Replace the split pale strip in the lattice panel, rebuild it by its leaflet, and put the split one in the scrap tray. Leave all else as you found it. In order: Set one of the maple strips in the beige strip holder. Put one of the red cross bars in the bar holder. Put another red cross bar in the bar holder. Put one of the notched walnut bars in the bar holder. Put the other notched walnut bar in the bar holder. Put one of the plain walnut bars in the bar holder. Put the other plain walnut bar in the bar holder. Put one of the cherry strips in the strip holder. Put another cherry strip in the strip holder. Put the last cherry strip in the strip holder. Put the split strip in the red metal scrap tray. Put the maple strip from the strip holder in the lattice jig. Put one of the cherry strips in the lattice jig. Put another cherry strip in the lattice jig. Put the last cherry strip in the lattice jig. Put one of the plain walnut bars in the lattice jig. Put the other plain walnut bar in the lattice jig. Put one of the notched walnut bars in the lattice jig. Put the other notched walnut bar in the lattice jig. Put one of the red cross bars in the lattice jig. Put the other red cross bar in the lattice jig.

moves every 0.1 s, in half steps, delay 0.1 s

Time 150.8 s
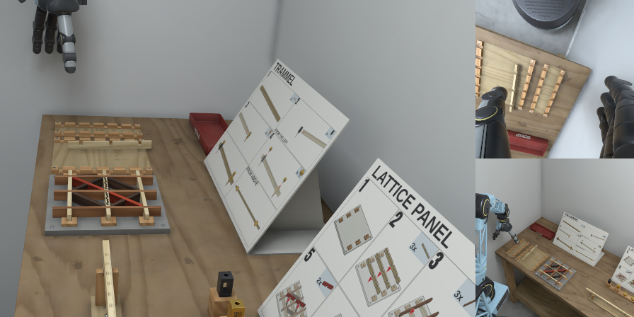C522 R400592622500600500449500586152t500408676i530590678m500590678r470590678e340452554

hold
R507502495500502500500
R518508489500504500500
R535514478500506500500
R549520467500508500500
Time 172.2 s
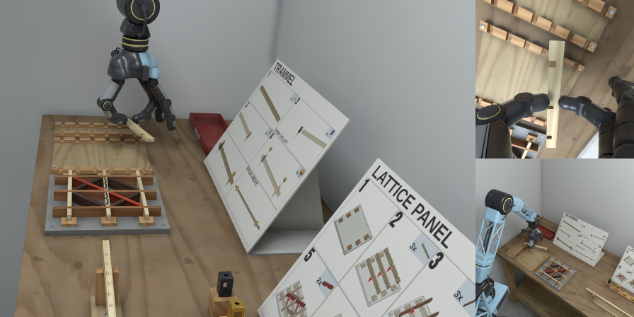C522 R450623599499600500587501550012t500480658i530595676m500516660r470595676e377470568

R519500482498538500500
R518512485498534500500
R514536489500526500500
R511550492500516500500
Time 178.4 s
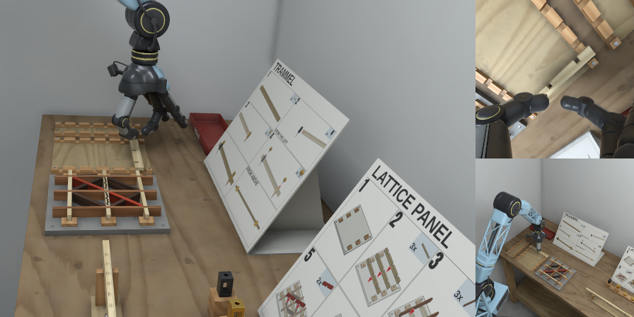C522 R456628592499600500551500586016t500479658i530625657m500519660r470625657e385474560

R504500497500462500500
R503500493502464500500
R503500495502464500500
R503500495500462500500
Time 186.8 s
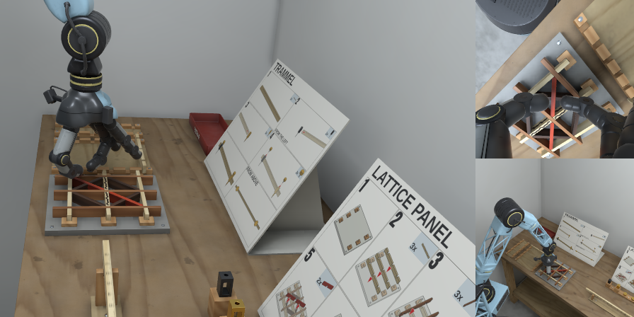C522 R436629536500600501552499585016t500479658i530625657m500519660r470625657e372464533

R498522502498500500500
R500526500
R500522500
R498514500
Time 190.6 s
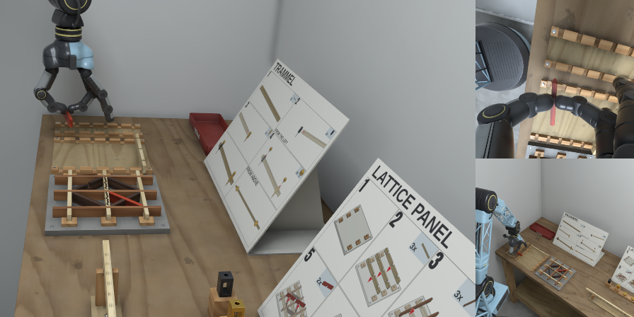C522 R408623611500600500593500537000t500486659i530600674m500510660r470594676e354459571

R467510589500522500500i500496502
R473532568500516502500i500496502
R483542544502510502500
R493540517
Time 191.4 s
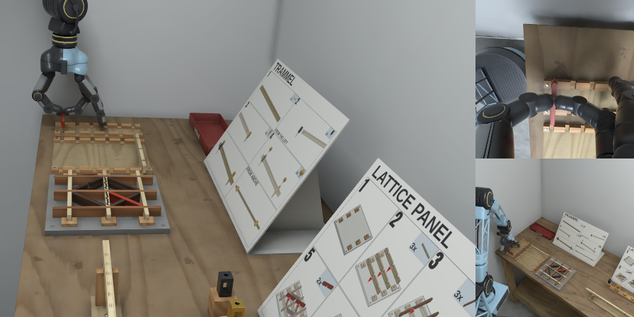C522 R402632627500600500597500524000t500486659i530594677m500510660r470594676e358465584

hold
R500504500r500501500
R500510500498500502500i500501500
R500514500
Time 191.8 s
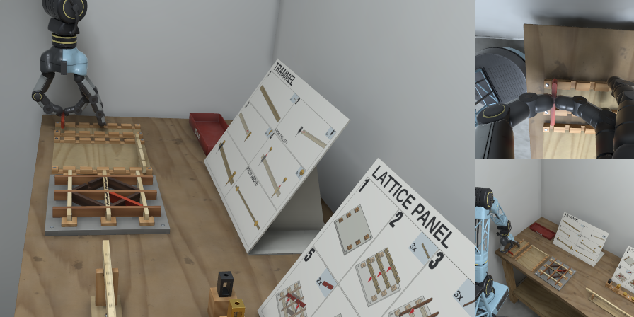C522 R402633627499600500597501524001t500486658i530594676m500510660r470595677e358466585

R500514500
R500512500
R500510500
R500508502
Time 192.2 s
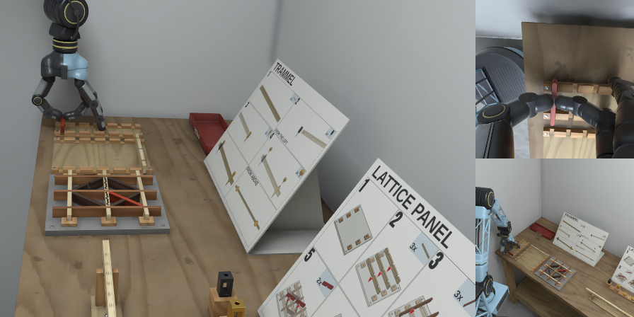C522 R402636627499600499597502524001t500486658i530595676m500510660r470595676e360467587

R500504500
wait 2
Rt500502499m500497498
Rt500499500m500499500
Rm500501500
hold
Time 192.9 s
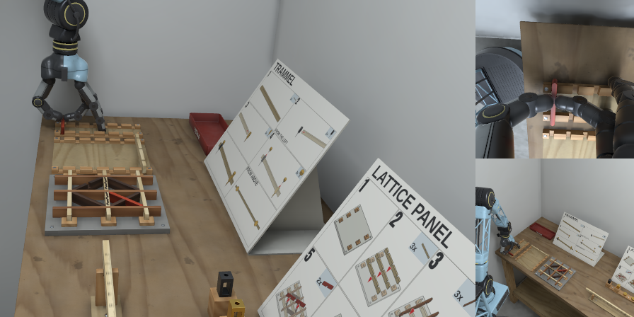C522 R402636627499600500597501524001t500486658i530595676m500510660r470595676e361467587

Rt500498500m500502500
Rt500496500i500515492m500506500r500514492
Rt500493500i500519489m500508500r500522487
Rt500495500i500519489r500523485
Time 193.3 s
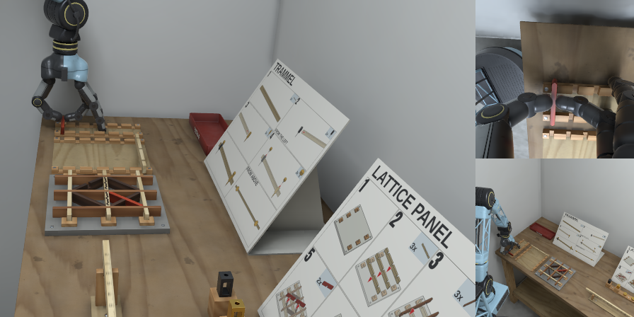C522 R402636627499600500597501524007t500483658i530602673m500513660r470602673e361467587

Ri500515489r500515489
Ri500511491r500509493
Ri500505496r500506495
Ri500507494
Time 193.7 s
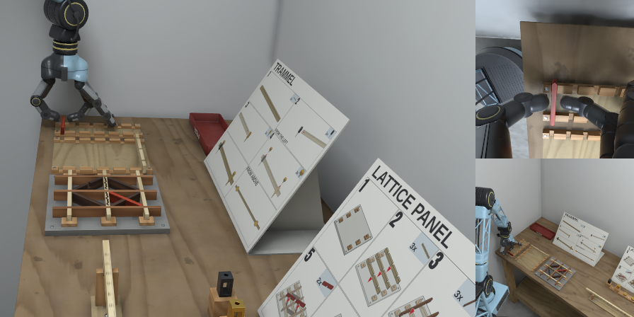C522 R402636627499600500597501524016t500479658i530617663m500518660r470621660e361467587

hold
hold
R500492500i500503497
R500480500
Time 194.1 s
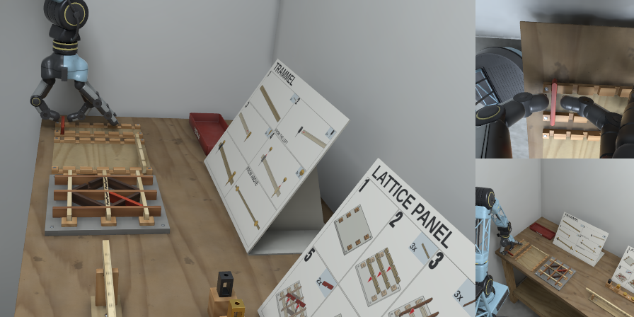C522 R402636627499600499597502524016t500479658i530623659m500519660r470624657e360467587

R505464491500498500500
R514452473500494500500i500503497
R528456448500490502500
R540470424500484502500
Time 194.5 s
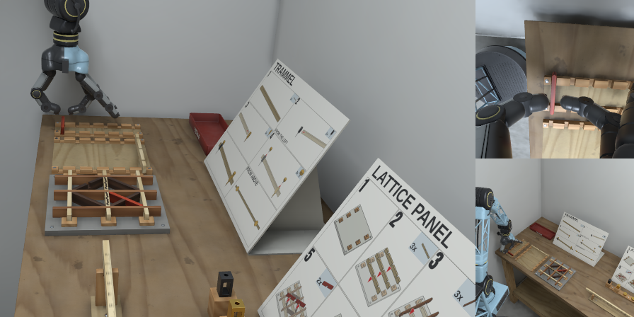C522 R403629625499600500597501526016t500479658i530622659m500519660r470624657e357464582

R547486411500480500500
R549496406500480500500
R549500406498480500500
R551500406498480498500
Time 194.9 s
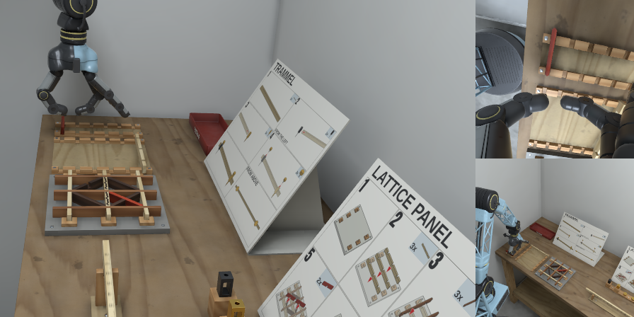C522 R413625607498600500592501539016t500479658i530622659m500519660r470624657e359461570

R551498406500480498500
R549498406500482500500e525502447
R551500406500482500500
R551502406500480498500
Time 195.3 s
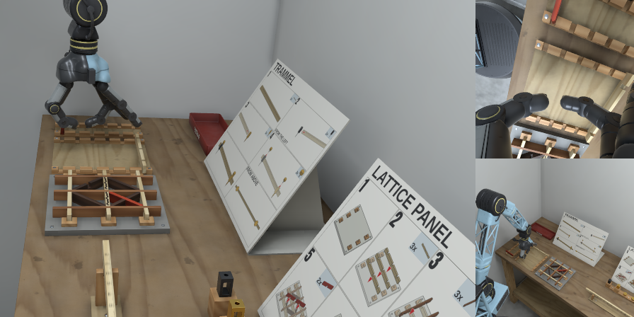C522 R425625584499600500584501554016t500479658i530622659m500519660r470624657e366461556

R549500406500480498500
R549500406498480500500
R549500406498480500500
R549500406500480498500
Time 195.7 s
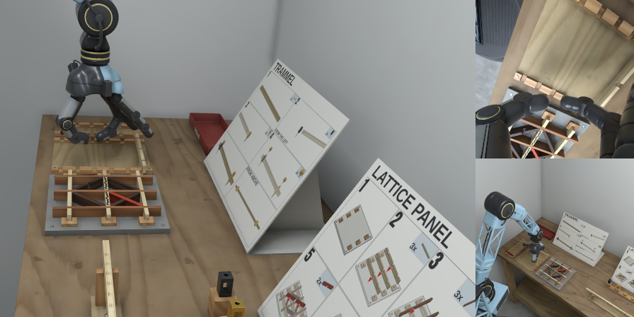C522 R434625567499600500576501565016t500479658i530622659m500519660r470624657e369462548

R549500406500482498500
R551500406500482498500
R551500408500480500500
R549500406500480500500
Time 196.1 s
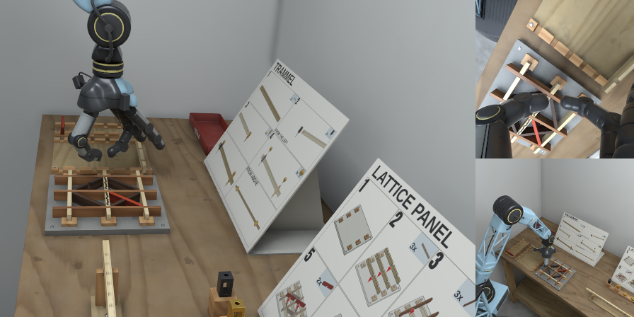C522 R446625544500600500565500576016t500479658i530622659m500519660r470624657e376466535

R546504413500482498500
R540506424500484498500
R529512444498488498500
R517522469498494498500
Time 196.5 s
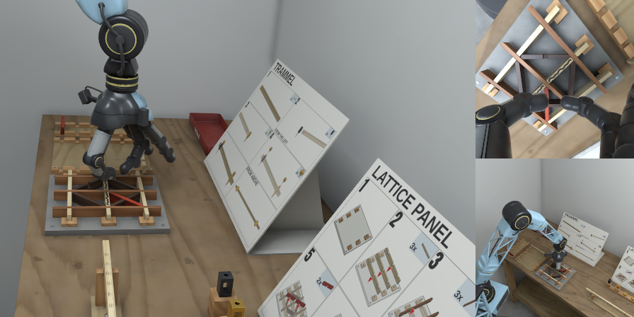C522 R455626528500600501555500584016t500479658i530622659m500519660r470624657e379469527

R506522489
R502510498
R500502500
R500500500500500500500
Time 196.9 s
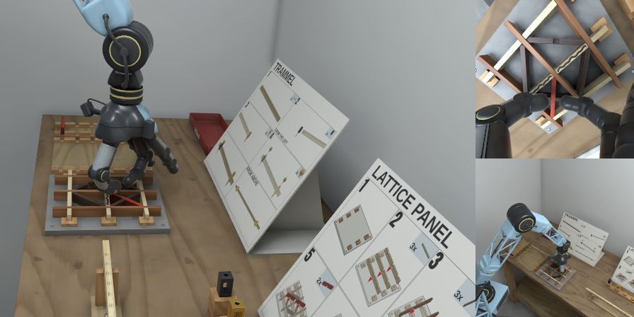C522 R457629523500600500552500585016t500479658i530622659m500519660r470624657e383471524

hold
hold
R498510500
R498520500
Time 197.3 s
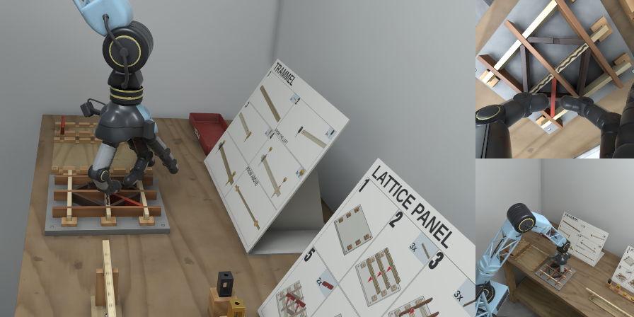C522 R457630523500600500552500585016t500479658i530622659m500519660r470624657e383472524

R500524500
R500522500
R500512500
R498504500
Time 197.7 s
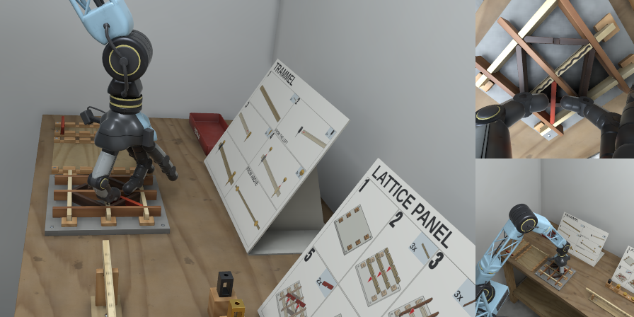C522 R457634523500600500552500585016t500479658i530622659m500518660r470624657e386474524

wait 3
Rt500503500i500503497m500497500
Rt500505500m500495500
hold
Rt500504500i500503497m500495500
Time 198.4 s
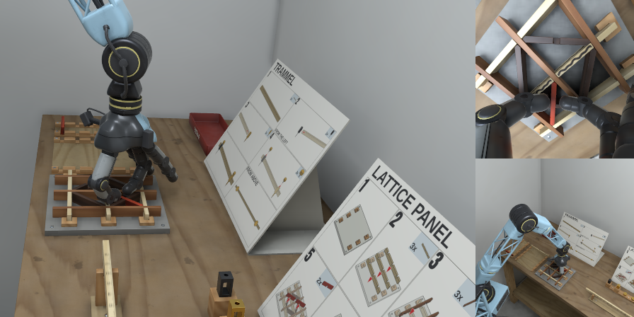C522 R457634523500600500552500585011t500481658i530622660m500516660r470624657e386474524

Rt500504500m500495500
Rm500495500
Rt500504500m500495500
Rt500501500m500499500
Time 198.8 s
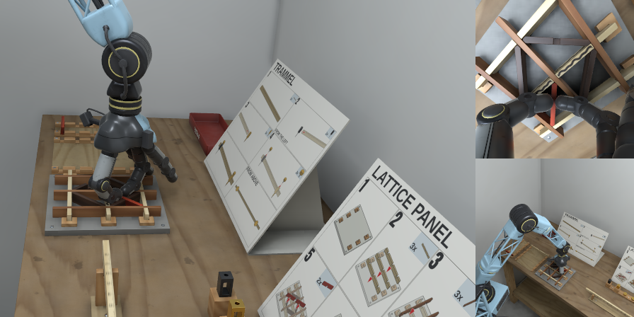C522 R457635523500600500552500585001t500486658i530621660m500510660r470624657e386474524

Rt500502498i500503497m500496497r500498501
Rt500505496i500499501m500491494r500493506
R500496500t500507495i500495504m500487492r500492506
R500484500i500493506r500492506
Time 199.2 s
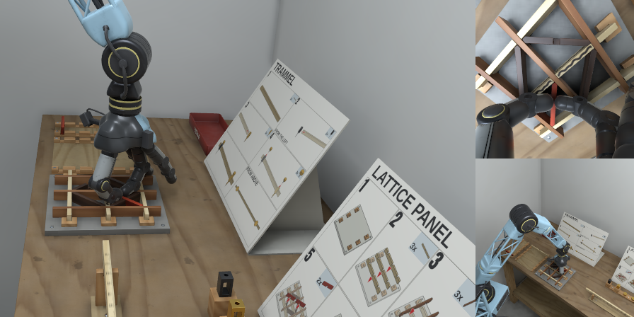C522 R457634523500600500552500585001t500486658i530619662m500510660r470619662e386474524

R500472500t500508495i500492506m500487492r500492506
R500468500i500493505r500492505
R499466506i500495503r500492505
R495464515500504500500i500499501r500492505
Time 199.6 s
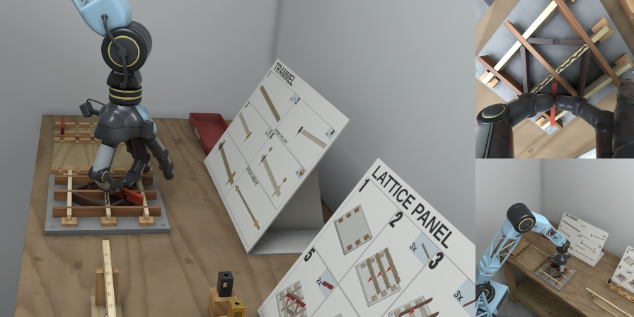C522 R457629523500600500552500585001t500486658i530608670m500510660r470610667e383471524

R484468537500508500500i500501499r500492504
R471480566500514500500r500492504
R463492588500518500500r500493504
R458498599500520502500
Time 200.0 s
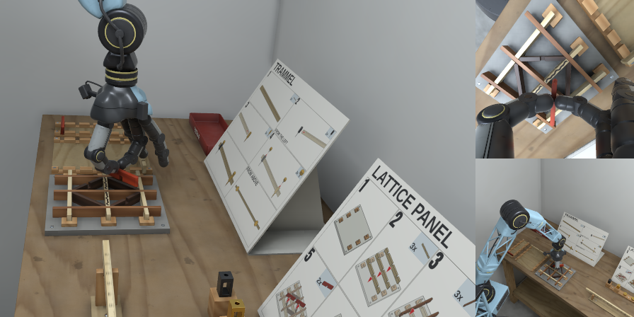C522 R451623537501600500560500580001t500486658i530603673m500510660r470600673e376466532

R457498601500520502500r500496503
R457500601500520500500r500496502
R455500601500522500500
R457498601500522500500
